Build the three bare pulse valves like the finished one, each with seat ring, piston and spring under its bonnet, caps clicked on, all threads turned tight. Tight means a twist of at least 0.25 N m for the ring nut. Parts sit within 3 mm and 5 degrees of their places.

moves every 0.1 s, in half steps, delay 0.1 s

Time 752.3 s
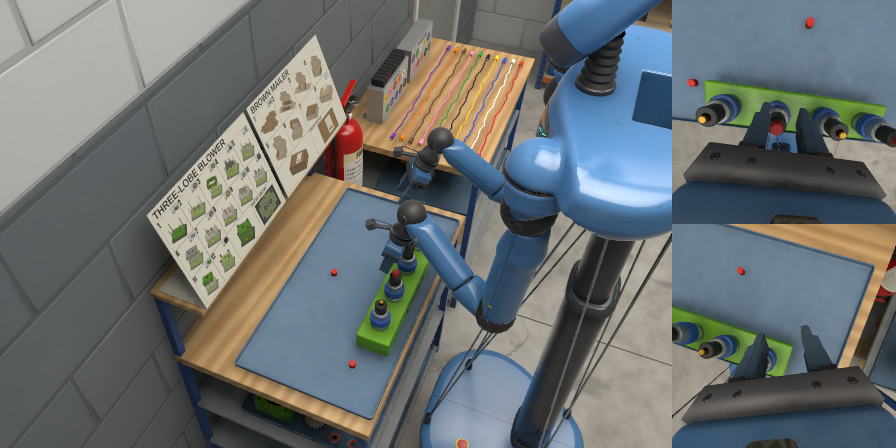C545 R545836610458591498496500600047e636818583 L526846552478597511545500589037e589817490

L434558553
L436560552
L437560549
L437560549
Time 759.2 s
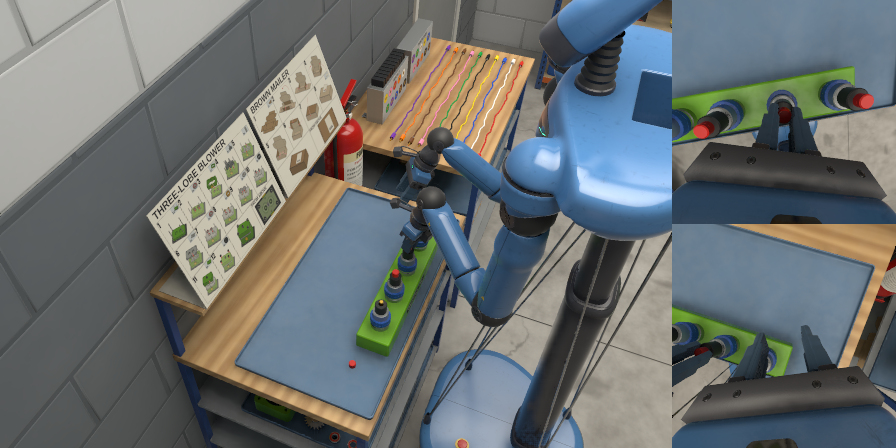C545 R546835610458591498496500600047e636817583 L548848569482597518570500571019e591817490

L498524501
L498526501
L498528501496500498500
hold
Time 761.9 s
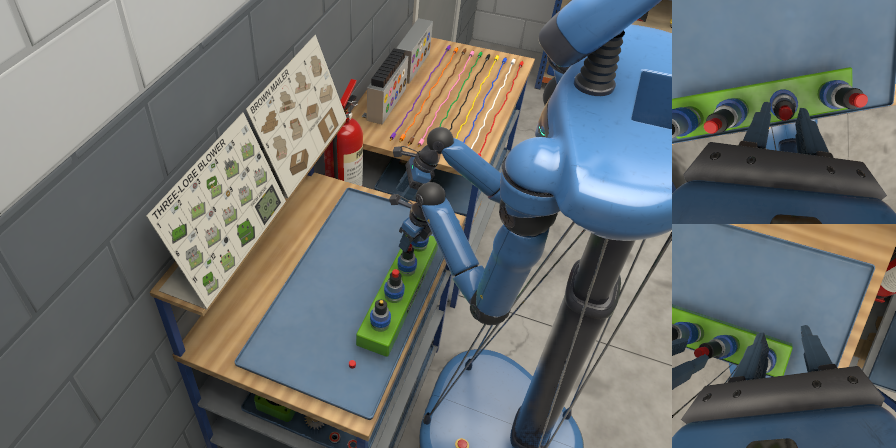C545 R545836610458591498496500600047e636818583 L546841567482597517569500573037e590817492

L427486444500472500500
L418502435500468500500
L417510433500468500500
L422518430498470501500
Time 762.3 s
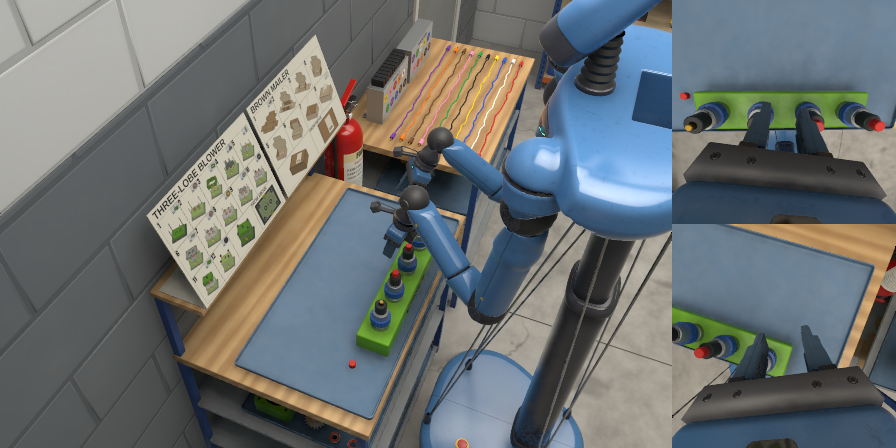C545 R545836610458591498496500600047e636818583 L528839552479597513549499587037e588817491

L427524426498470501500
L436532422498470501500
L446536416498470501500
L456540412498470501500
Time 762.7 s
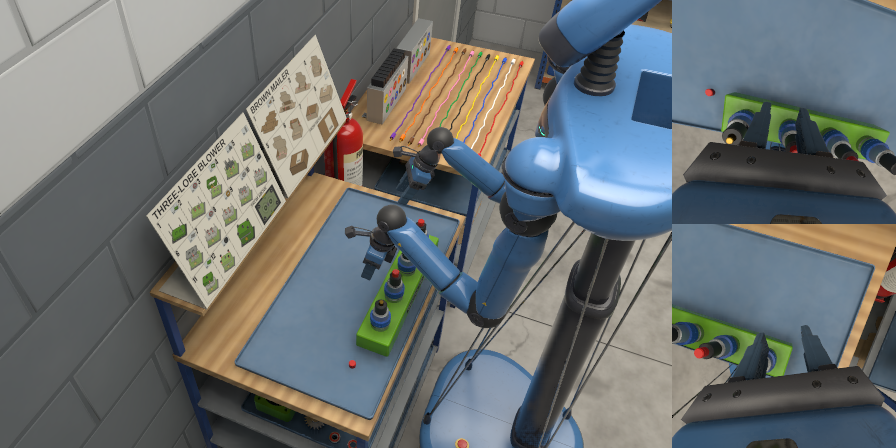C545 R545836610458591498496500600047e636818583 L515845537477597508531500595037e588817488

L464544410498472501500
L473548409498472501500
L481550409498472501500
L486556410498472501500
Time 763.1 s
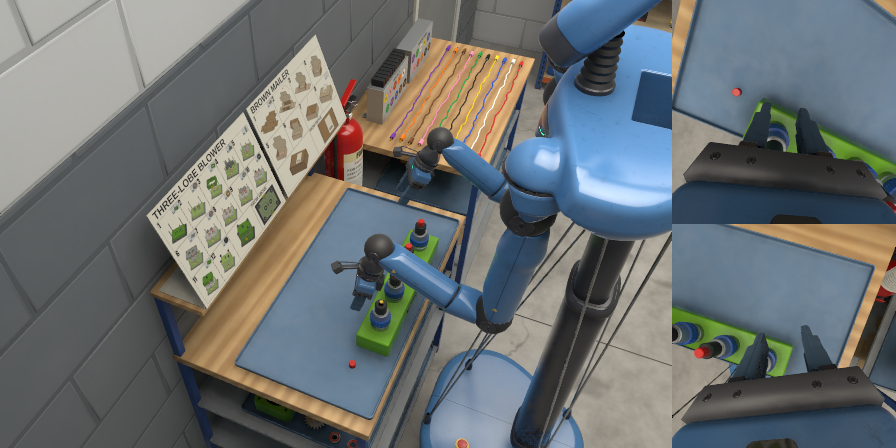C545 R545836610458591498496500600047e636818583 L508855517476597502509500600037e593818485

L490560412499472503500
L492562422500476500500
L494560439500480500500
L493554459498486501500
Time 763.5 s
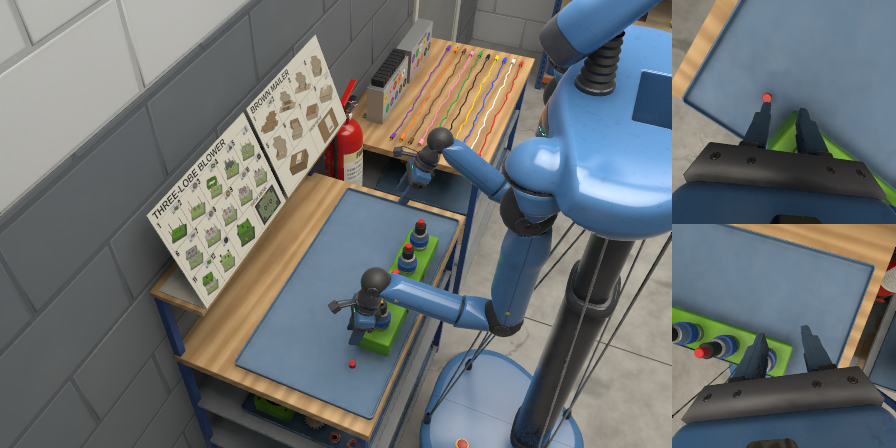C545 R545836610458591498496500600047e636818583 L505868499476597498490499599037e597818484

L497544478498494501500
L499532491498498501500
L501520497
L500508500
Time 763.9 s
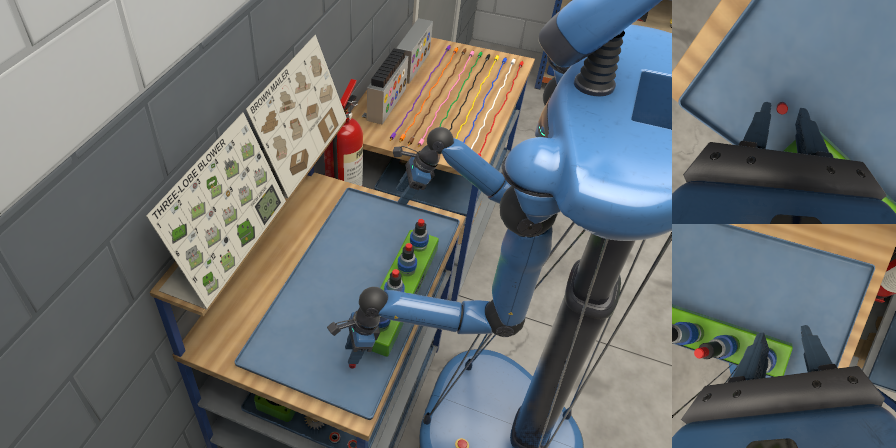C545 R545836610458591498496500600047e636818583 L505877494476597496485500599037e598818484

L500502500
hold
hold
L503518501
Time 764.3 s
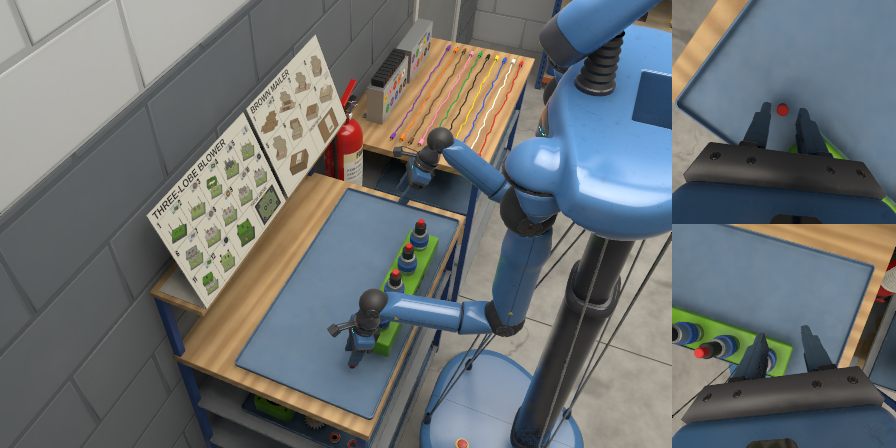C545 R545836610458591498496500600047e636818583 L505878494476597496485500599037e598818484

L503538501
L500542500
L500534500
L500522500
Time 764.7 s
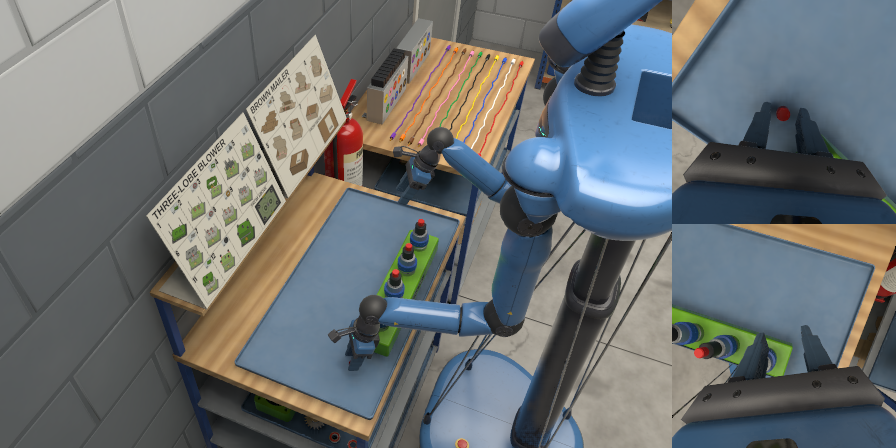C545 R545836610458591498496500600047e636818583 L505886494476597496485500599037e597818484

L500512500
hold
hold
hold
L500500500500498500463
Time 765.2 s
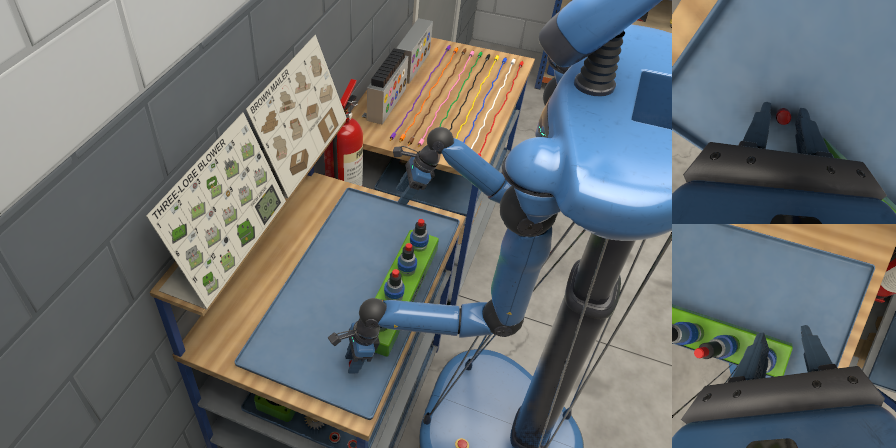C545 R545836610458591498496500600047e636818583 L505887494476597496485500599037e597818484

hold
hold
hold
hold
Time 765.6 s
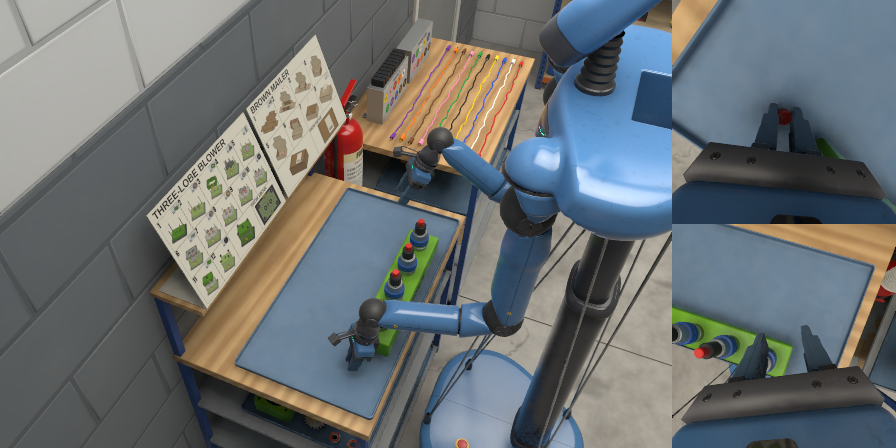C545 R545836610458591498496500600047e636818583 L505887494476597496484500599019e597818484

hold
L501490502
L501472502502502499500
L502452506
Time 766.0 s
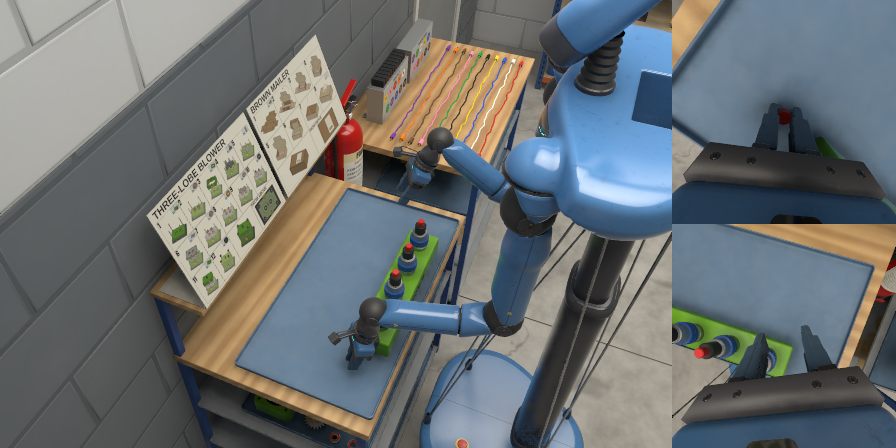C545 R545836610458591498496500600047e636818583 L505885495476597497485500599019e597818484

L505436514502504499500
L513426530502508499500
L523424547502512499500
L528424561502512499500
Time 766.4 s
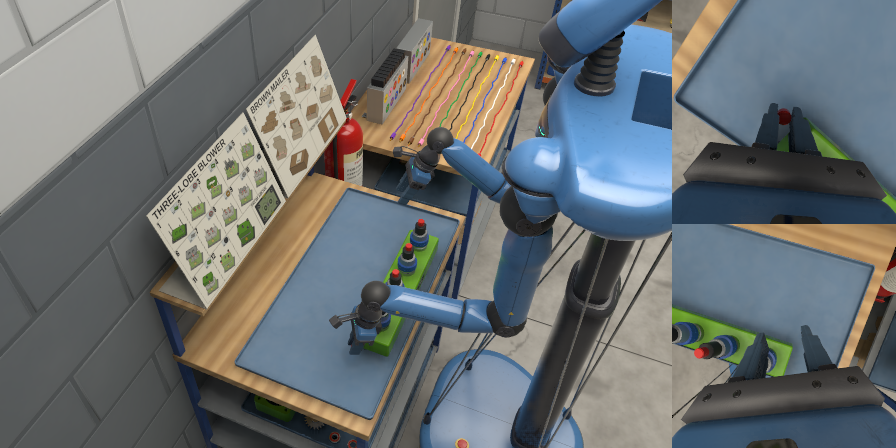C545 R545836610458591498496500600047e636818583 L508867503476597499491499600019e599817483

L523426569502510499500
L518422565500512500500
L520416554500514500500
L530422540500516500500
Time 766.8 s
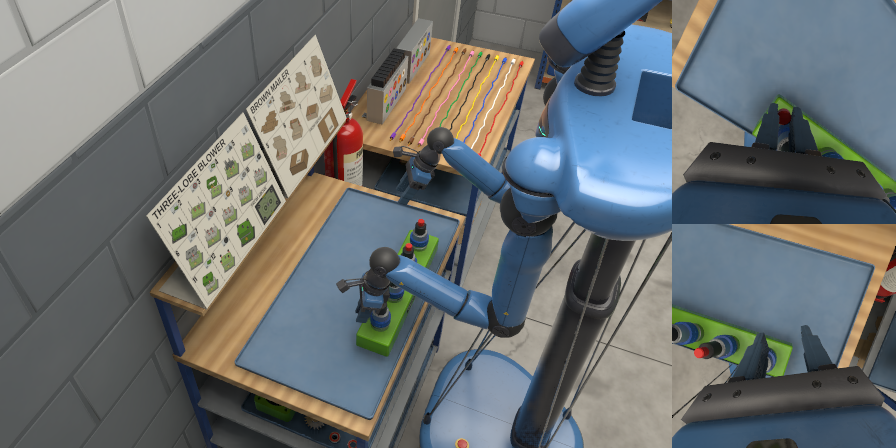C545 R545836610458591498496500600047e636818583 L513849516476597501501499600019e596818483

L543442524499520498500
L548468510499520498500
L544490504500514500500
L533504502500508500500
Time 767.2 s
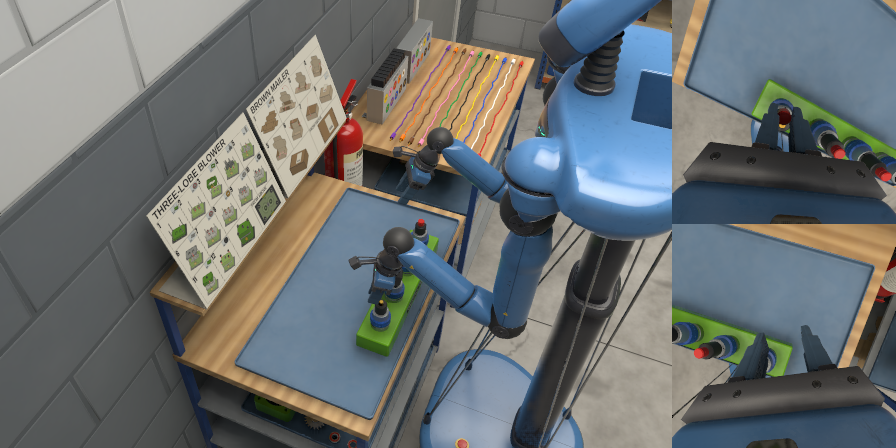C545 R545836610458591498496500600047e636818583 L522843518476597504513500599019e600817481

L517506500500504500500
L507504500
L503502501500502500500
hold
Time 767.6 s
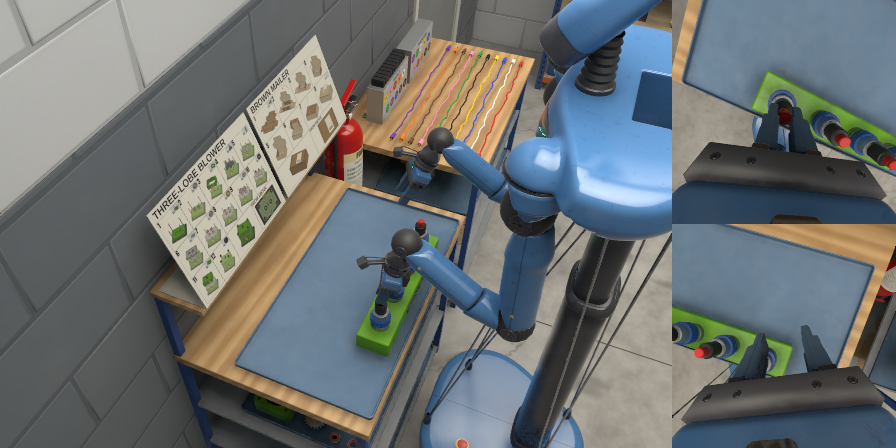C545 R545836610458591498496500600047e636818583 L525844519476597504515500599019e603817479

hold
hold
L500506500
L500512500
L500514500
